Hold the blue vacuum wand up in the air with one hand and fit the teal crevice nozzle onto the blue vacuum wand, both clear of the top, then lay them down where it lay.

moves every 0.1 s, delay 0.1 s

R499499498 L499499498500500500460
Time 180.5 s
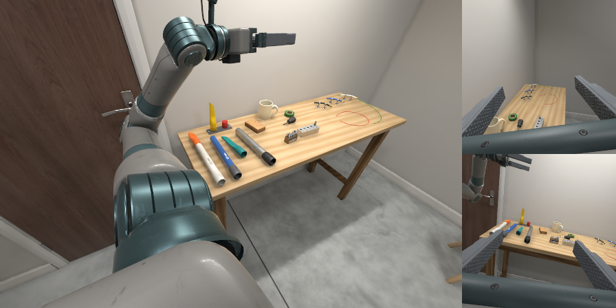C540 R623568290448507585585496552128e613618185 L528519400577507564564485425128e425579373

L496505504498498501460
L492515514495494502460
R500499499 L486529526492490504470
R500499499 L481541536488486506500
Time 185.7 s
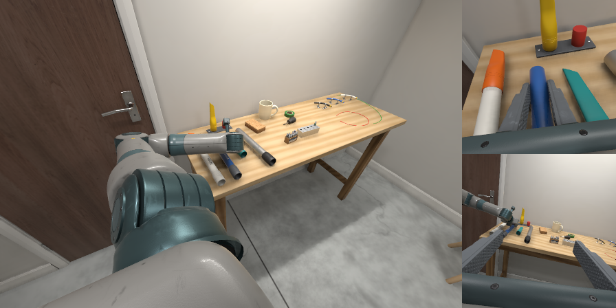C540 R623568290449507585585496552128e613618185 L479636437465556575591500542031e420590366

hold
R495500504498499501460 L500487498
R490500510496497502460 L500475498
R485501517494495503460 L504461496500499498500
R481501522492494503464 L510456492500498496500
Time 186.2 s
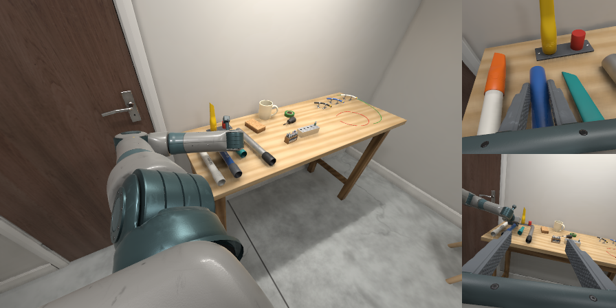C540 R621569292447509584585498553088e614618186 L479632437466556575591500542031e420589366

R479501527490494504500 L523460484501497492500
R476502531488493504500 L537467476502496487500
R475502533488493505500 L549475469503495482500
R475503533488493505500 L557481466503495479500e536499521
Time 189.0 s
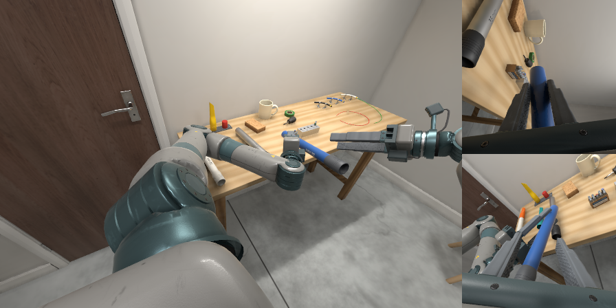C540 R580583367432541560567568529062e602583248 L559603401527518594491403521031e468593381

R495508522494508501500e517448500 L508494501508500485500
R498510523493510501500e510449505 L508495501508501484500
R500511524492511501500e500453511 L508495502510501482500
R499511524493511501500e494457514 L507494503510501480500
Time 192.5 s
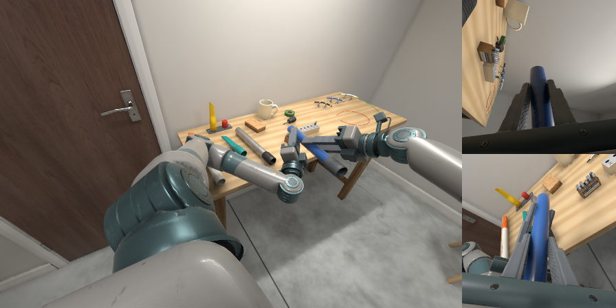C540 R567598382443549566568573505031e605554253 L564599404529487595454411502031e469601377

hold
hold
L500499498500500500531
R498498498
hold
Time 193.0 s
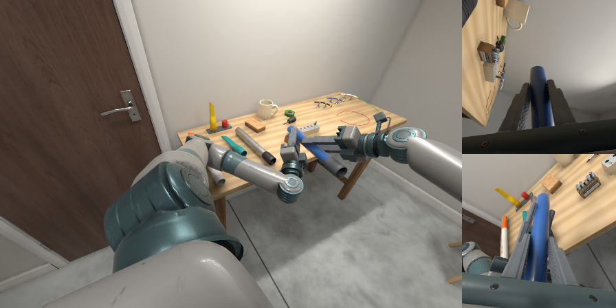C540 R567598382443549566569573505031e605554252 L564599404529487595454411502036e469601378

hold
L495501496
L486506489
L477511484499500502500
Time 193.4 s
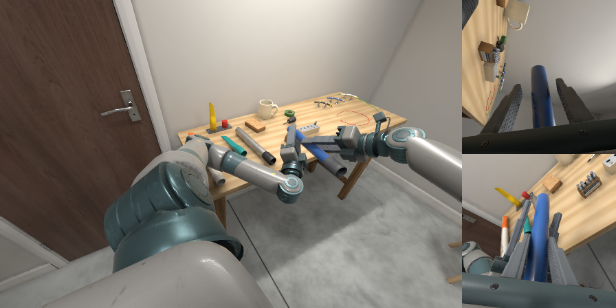C540 R567597382443549566568573505031e605554253 L563600403529487595454411502062e469601377

L471516482498500504500
L473520487496501508500
L479523496494502513500
L487524505492502517500
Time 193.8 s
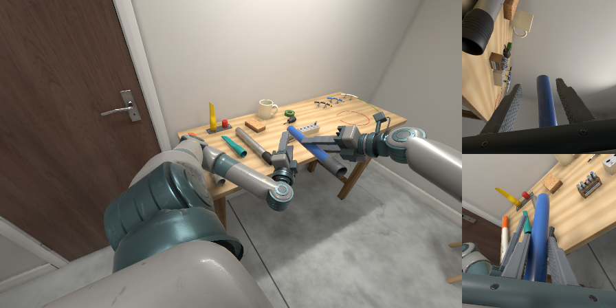C540 R567597382443549566568573506031e605554253 L555605399530492595459409505062e463601377

L491524511490503520500
L492523514489503522500
L492521514489503524500
L490519513489503524500
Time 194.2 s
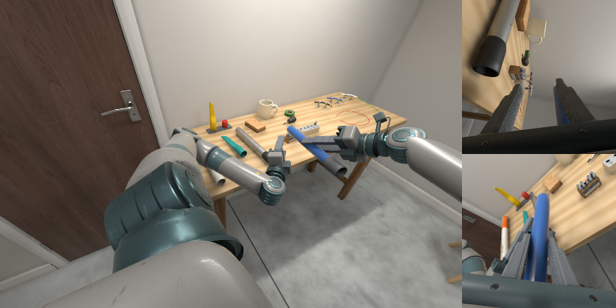C540 R567598382443549566568573505031e605554253 L552613402533508594480403516062e457595379

L489516513489502524500
L487514512490502524500
L485513511490502524500
L483511510490503524500
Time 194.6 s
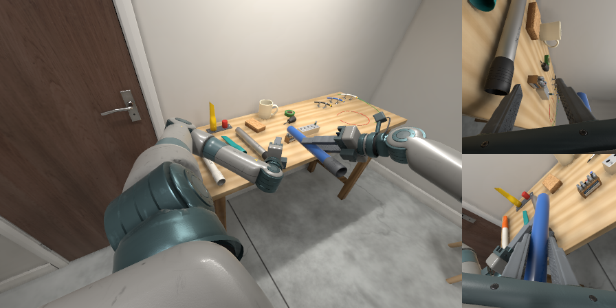C540 R567597382443549566569573505031e605554252 L549619407531527591506404527062e454586381

L481509509490502525500
L480509509490502525500
L479509508490502525500
L477508508490502525500
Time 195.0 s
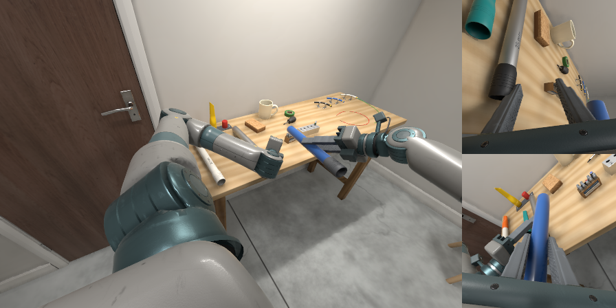C540 R567597382443549566569573506031e605554253 L544622410524544587531412536061e451578384

L476507507490502525500
L474505507491501525500
L473503506491501525500
L473501505492501525500
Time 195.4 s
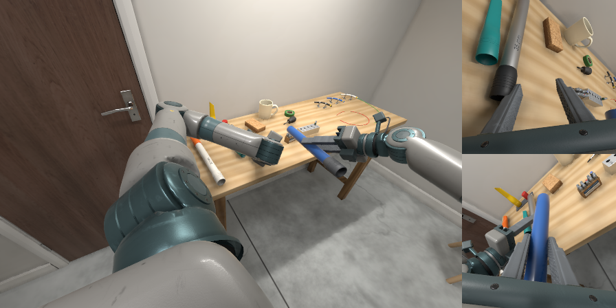C540 R567598382443549566569573505031e605554253 L536624413511557581554428543062e449572384

L472498505492502525500
L472495504492502525500
L471494504492502525500
L470493504492501525500
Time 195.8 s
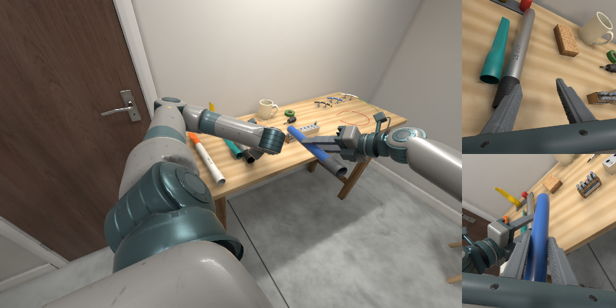C540 R567597382443549566569573505031e605554253 L528623415496566575572450548062e449569385

L469492503492501525500
L469491503493501525500
L471490502493502524500e505494502
L473490501494502522500e506488503
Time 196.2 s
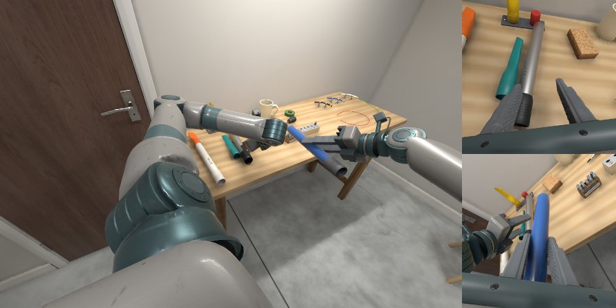C540 R567597382443549566569573505031e605554252 L518621416479568570583475550062e450568385

L477491501495501518500e507482504
L481492500496501515500e507481504
L485494500497500511500e505480504
L489495499498500507500
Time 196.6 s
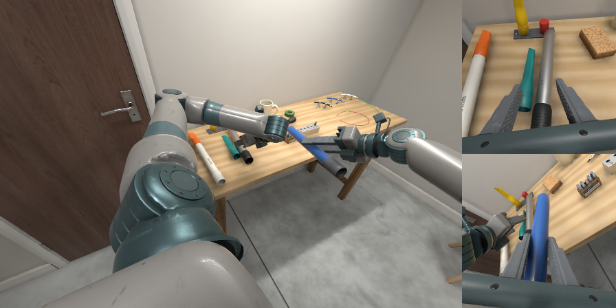C540 R567598382443549566569573505031e605555252 L512620417466567566587495549062e451563386

hold
hold
hold
L500499499
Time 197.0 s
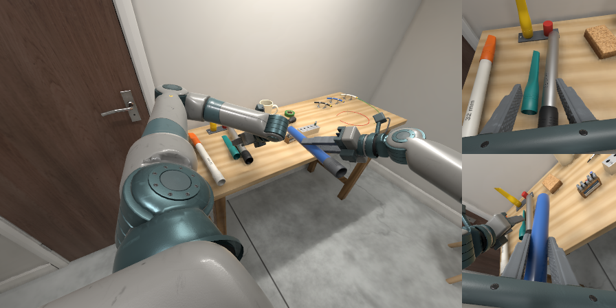C540 R567598382443549566569573505031e605555252 L509619417463566565587500549062e452560387

hold
R501498498 L500499502500500500484
R504499498501499498500 L497500510500502500500
R508499498501499497500 L495501521501504501500
R512500498502498496500 L492503533502506501500
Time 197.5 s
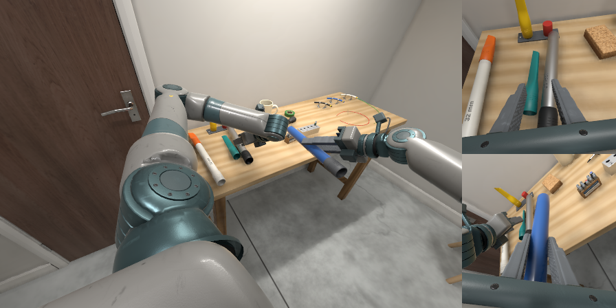C540 R567598382443549566569572506031e605555252 L509619418463566565587500549046e451560387

R514500497502498496500 L491504542502508501500
R517500497503498495500 L490504548503509501500
R519500497503498495500 L490504550503510500500
R519500497503498494500 L490504551503510500500
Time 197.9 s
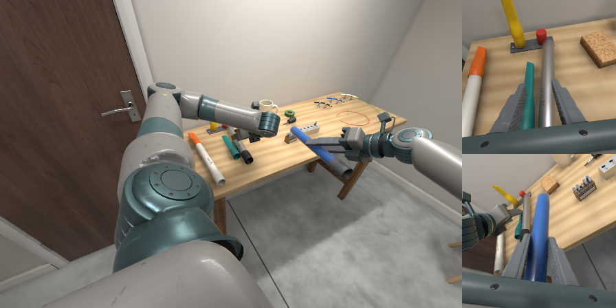C540 R571598382444550566572569509031e605555252 L507621430467565569590500543046e446558385

R518500497503498495500 L490504548503509501500
R515500498503498495500 L491503543503508501500
R513500498502498496500 L493502534502507500500
L495500521
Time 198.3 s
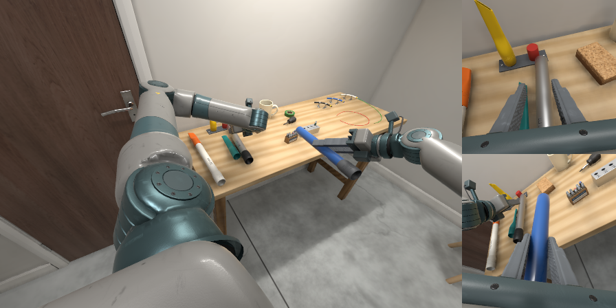C540 R578599381445551566575565513031e605556252 L504623445473562573594500534046e441556384

L497499510501503500500
hold
hold
hold
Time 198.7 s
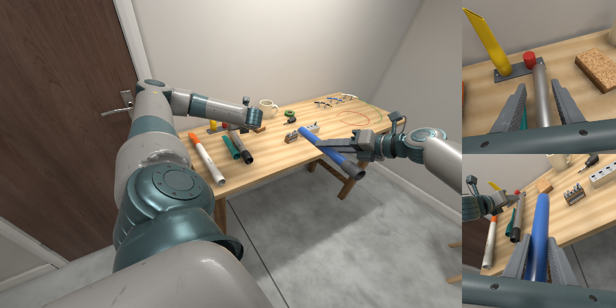C540 R579599381445552566577563514031e605556252 L503623451476562575595500530046e439555383

L500505499
L500511499
L500518499
L500522499
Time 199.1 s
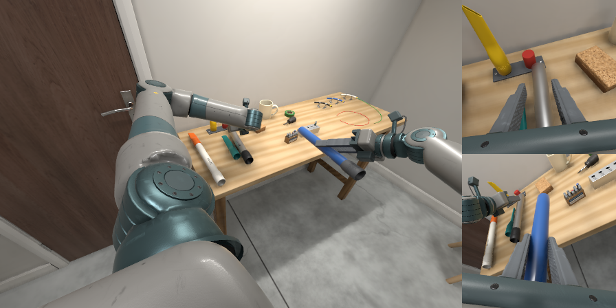C540 R580599382445552566577563514031e605556252 L503625451476561575595500530046e440556383

L500522499
L500520498500500500460
L500516498500500500460
L500512498500500500460
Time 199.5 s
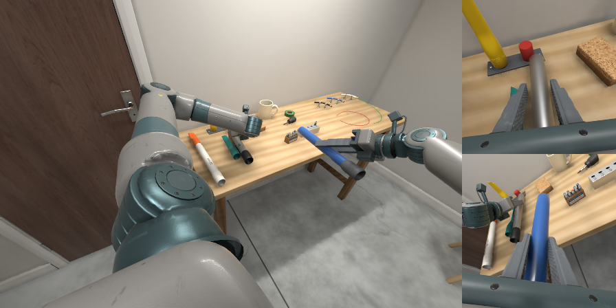C540 R580599381445552566577563514031e605556252 L503632451476561575595500530034e442558384

hold
hold
hold
hold
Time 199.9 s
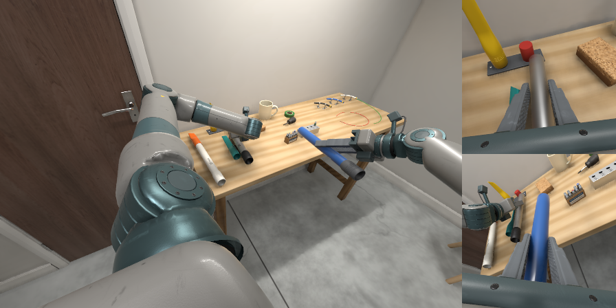C540 R580599382445552566577563514031e605557254 L503632452476560577595500530034e443559385

hold
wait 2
L505507495497499499500
L511505492497497499500
L522503487496493499500
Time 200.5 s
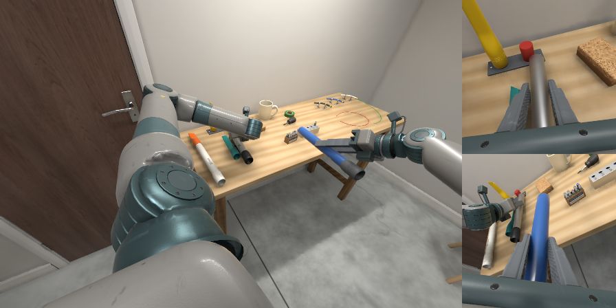C540 R580599382446552566577563514031e605557254 L503632452475559577595500531034e443559385

L532502483496489499500
L538503482496487499500e549518510
L538505483496487499500
L531510486497489499500
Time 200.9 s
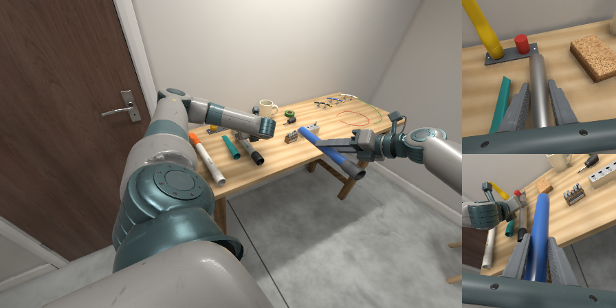C540 R580599382446552566577563514031e605557253 L512632447467561572591501541033e452563387

L522515489497492499500
L513519492
L508522495
L506522496
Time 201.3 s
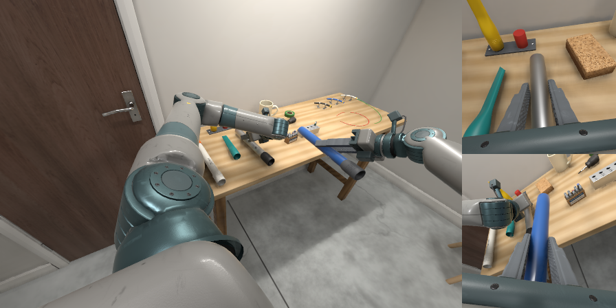C540 R580599382446552566577563514031e605557254 L518633446460560569587501549034e464567389

hold
L506522496
hold
L507522496
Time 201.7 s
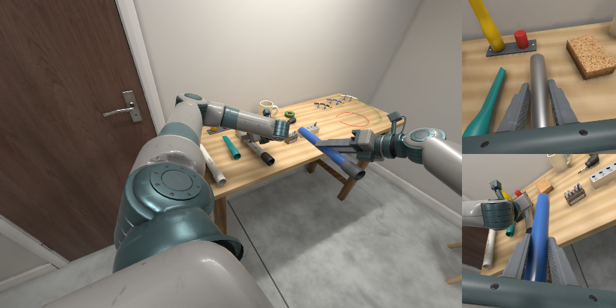C540 R580599383446552566577563514031e605557255 L518633447459559570587501550034e466568390

L506522496
L506521496
L505517496495501496500
L505511496496501496500
L505506496
L505501495497501497500
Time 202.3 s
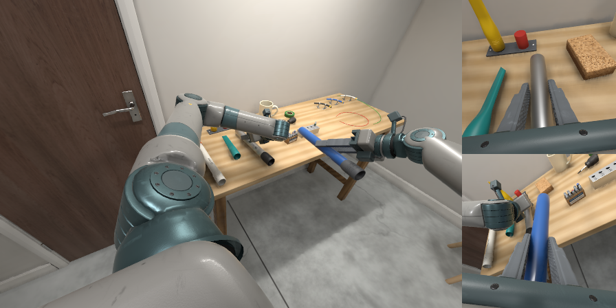C540 R580599383446552566577563514031e605557255 L518632446459559570587501550034e466568390

L503500496
R500498498
L500500497
R498498498 L499499497
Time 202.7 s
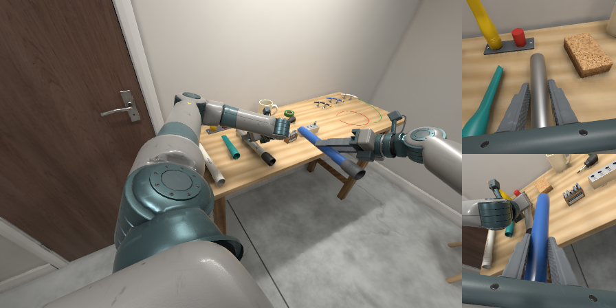C540 R579599382445552566577563514031e604556253 L519632444460561569587500550034e464567388

hold
hold
L498500499500500500528
R500499497 L500499499
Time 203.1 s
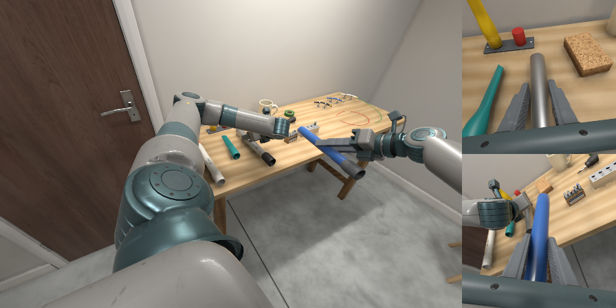C540 R579599382445552566577563514031e605556252 L519632444461561569587500549034e464567388

hold
hold
L500497498
L500490498
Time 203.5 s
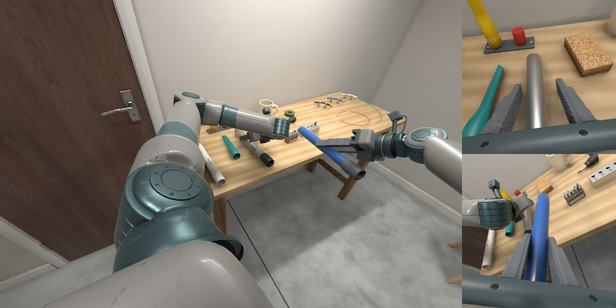C540 R579599381445552566577563514031e605556252 L519632444461561569587500549062e464567388

R499499498 L499481498
L498472496
L496466492499501500500
L491469482499502499500
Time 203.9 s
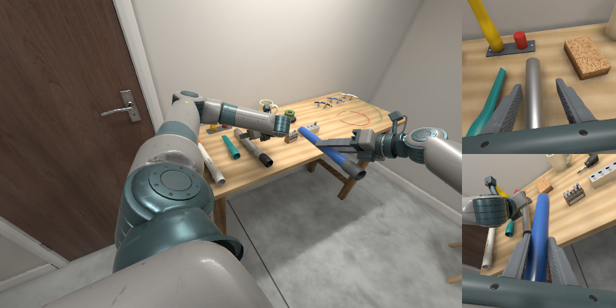C540 R580599381445552566577563514031e605556252 L519628444461561569587500549062e463565388

L485475471498504499500
L478484459498506499500
R499498498 L474490451498508499500
L472495446497508499500
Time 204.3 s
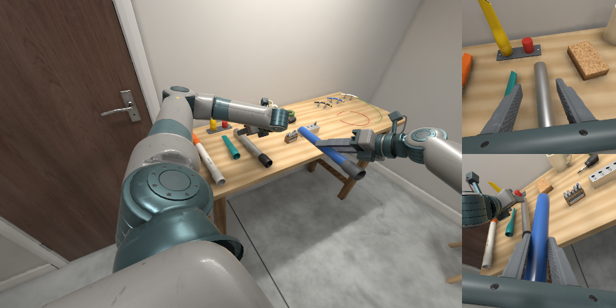C540 R579599381445552566577563514031e605556252 L515620437464563569589500546062e455561387

L472497445497508499500
L475498450497507499500
L478498458497506499500
L485499471
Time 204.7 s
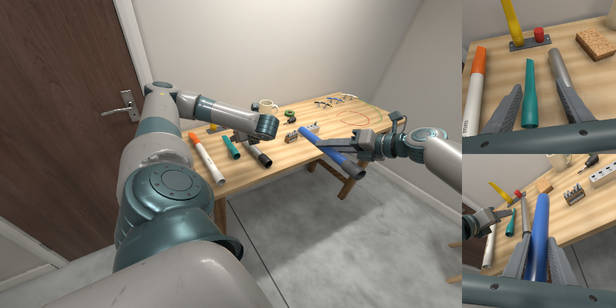C540 R580599381445552566577563514031e605556252 L507619421472565571593499537062e444557385

hold
hold
hold
hold
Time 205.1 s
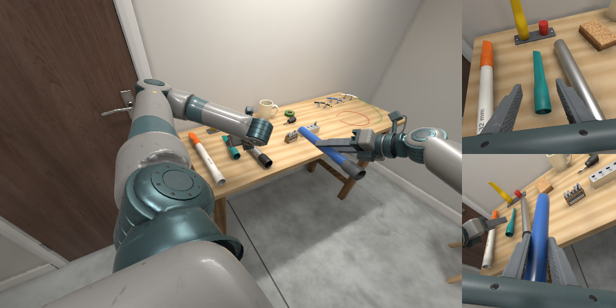C540 R580599382445552566577563514031e605556252 L504619414475566570594500534062e440555383

hold
L499507500
L498516503
L497526506
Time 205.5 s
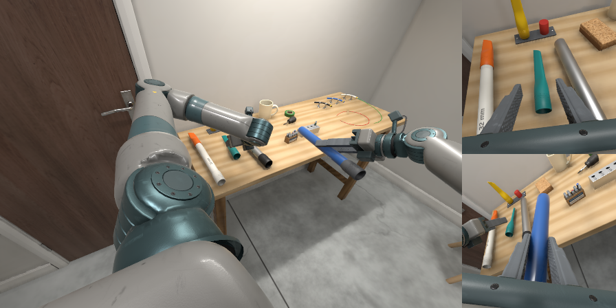C540 R580599381445552566577563514031e605556252 L503620414474567570594500534062e440555383

L496532507
L496533506
L497531505
L498524503
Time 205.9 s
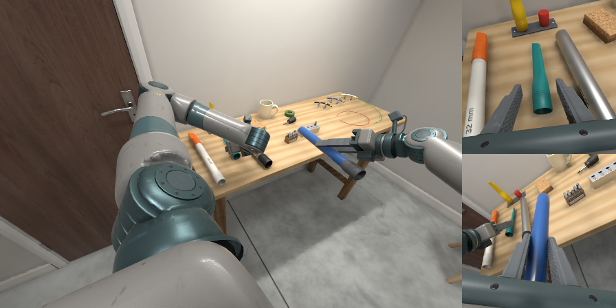C540 R580599381446552566577563514031e605556252 L502630416474566570594500535062e441557384

L499517501
hold
hold
hold
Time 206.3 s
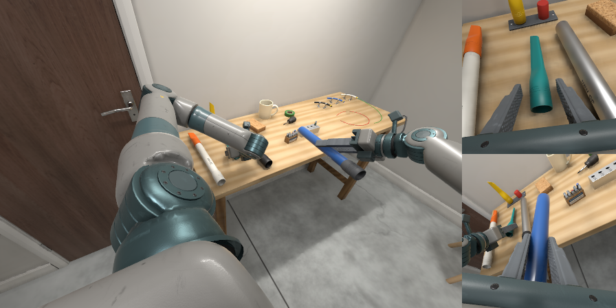C540 R580599381445552566577563514031e605556252 L502635417474566570594500535062e442559384

L500500499500500500460
L500500499500500500460
L500500499500500500460
L499499499500500500490
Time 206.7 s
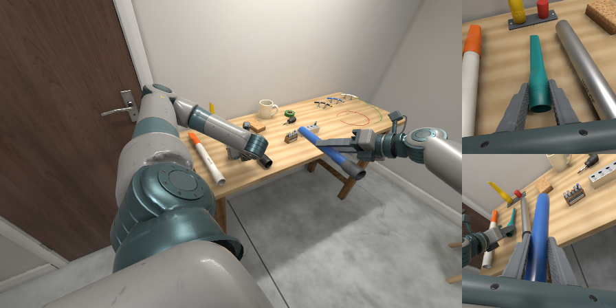C540 R580599381445552566577563514031e605556252 L502636417474566570594500535035e442559384

L499499499500500500490
L499499499500500500490
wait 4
L500488499
L500477499
L503464500501500498500
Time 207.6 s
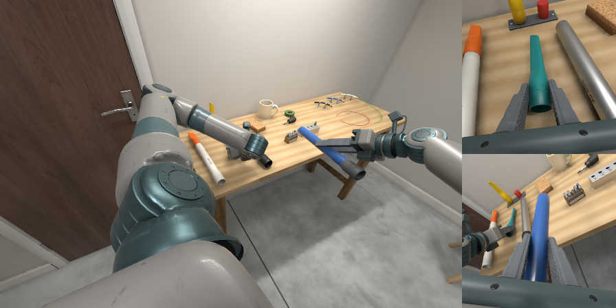C540 R580599381445552566577563514031e605556252 L502635417474566570594500534035e442559384

L508459501502500496500
L517461504503500491500
L527467508504500486500
L536473511506501482500
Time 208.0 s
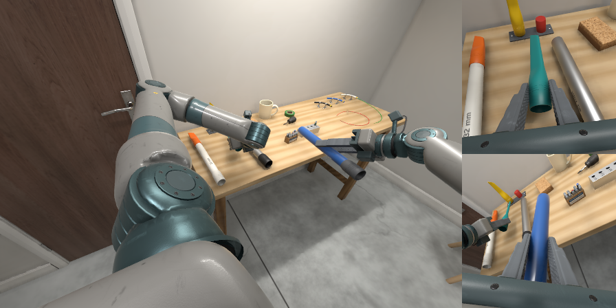C540 R580599381445552566577563514031e605556252 L505623418478567571594494534035e440556383

L542477512507501479500
L546478512507501477500
L548478511507501476500
L550477510507501476500
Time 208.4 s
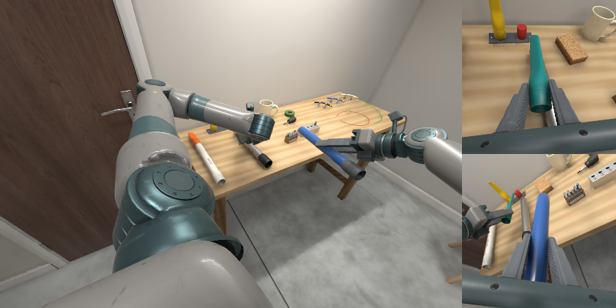C540 R580599381445552566577563514031e605556252 L518616422493565576590471533035e440555384

L551476509507501476500e515504505
L553476508507501476500e519504506
L554474507507501476500
L557473505507501476500
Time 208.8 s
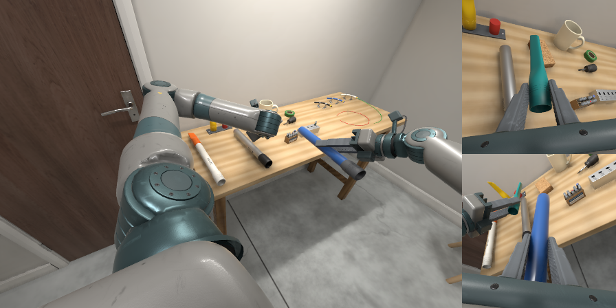C540 R580599381446552566577563514031e605556252 L534610426509559580579447530035e444556385

L558472503506500477500
L558475502505500478500
L556479500505500481500
L550489497504500486500
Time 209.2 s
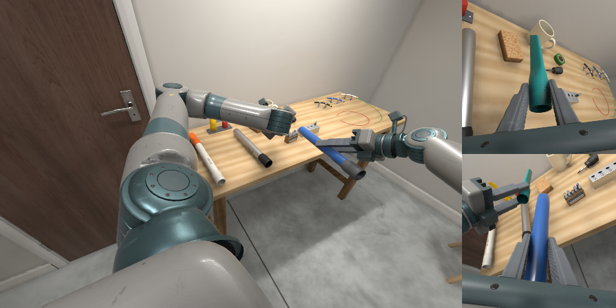C540 R580599381446552566577563514031e605556252 L553602427523550583564428526035e453559387

L542499495503500491500
L533506495501500495500
L525509495
L515507496
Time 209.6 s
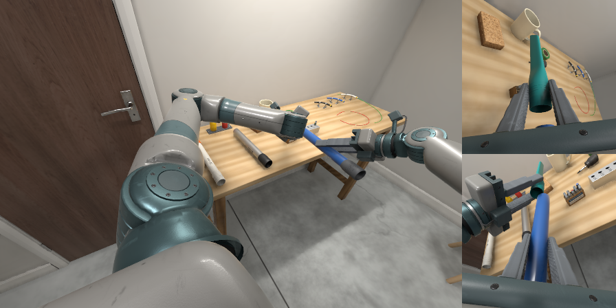C540 R579599381445552566577563514031e605556252 L566601427527545585556421524035e464563388

hold
hold
hold
hold
L501498495
